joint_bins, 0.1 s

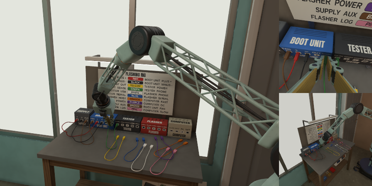R joints 35 63 73 125 -35 -81, 812 -745 70, 0 -57 -82, -100 1 -1, 11. Torso joints 149. Camera 385 555 694, 16 -94 -28, -98 -18 4

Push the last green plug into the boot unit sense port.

128 128 128 129 128 128 0 128
